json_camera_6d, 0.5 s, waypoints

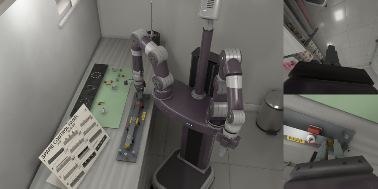R -17 7 2044, 3 73 68, -31 -64 70, 22. L 388 282 1372, -11 82 56, 78 42 -47, 0. Base. Camera 2309, -3 -72 -69
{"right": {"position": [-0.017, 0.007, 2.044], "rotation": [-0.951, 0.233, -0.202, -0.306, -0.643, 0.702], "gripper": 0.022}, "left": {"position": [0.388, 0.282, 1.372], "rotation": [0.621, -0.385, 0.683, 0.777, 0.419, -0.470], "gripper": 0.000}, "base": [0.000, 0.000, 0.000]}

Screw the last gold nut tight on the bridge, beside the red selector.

{"right": {"position": [-0.015, 0.006, 2.046], "rotation": [-0.912, -0.256, 0.321, 0.409, -0.638, 0.653], "gripper": 0.017}, "left": {"position": [0.388, 0.281, 1.373], "rotation": [0.621, -0.384, 0.684, 0.777, 0.419, -0.470], "gripper": 0.000}, "base": [0.000, 0.000, 0.000]}
